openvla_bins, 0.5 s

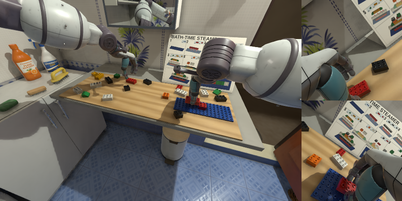R 198 -14 549, 4 76 65, 32 -62 72, 25, tips 22 32 153, 33 78 154, 10 78 155. L -129 -166 733, 1 76 65, -44 59 -68, 54, tips 22 -21 153, 34 -96 155, 9 -95 155. Base. Head 11 38. Camera 389, 0 -79 -61

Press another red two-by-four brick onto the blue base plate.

130 140 137 128 128 128 22 128 128 128 128 128 128 128 128 128 128 128 128 128 128 128 117 128 128 128 128 128 128 128 128 128 128 128 128 128 128
